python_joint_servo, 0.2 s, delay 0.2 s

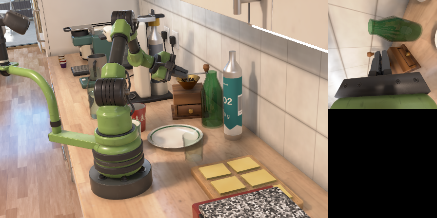R joints -20 50 94 107 -65 41, 440 6 196, 61 -65 -45, -59 1 -81, 3. Camera -893 -658 653, 81 46 -37, 47 -88 -7
arm.servo_j([-0.351, 0.870, 1.633, 1.862, -1.127, 0.708])
arm.gripper.move(0.003)

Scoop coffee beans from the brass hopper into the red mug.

arm.servo_j([-0.396, 0.927, 1.674, 1.793, -1.273, 0.932])
arm.gripper.move(0.000)
